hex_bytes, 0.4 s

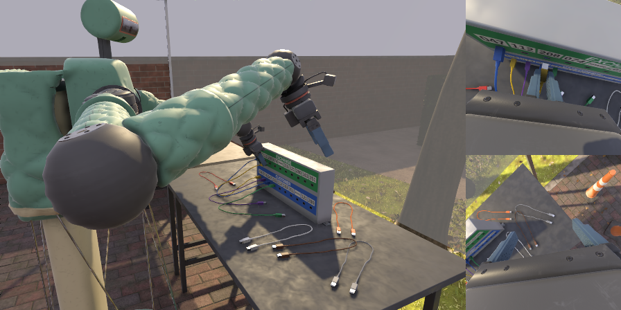R 216 188 733, 50 87 -3, -6 0 -100, 110. L 130 429 1357, 47 86 22, 42 0 -91, 13. Base. Camera 590, 0 28 96, 100 2 0

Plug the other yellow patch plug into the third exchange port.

8008008008008008000008387F981C800800800FFF800800800
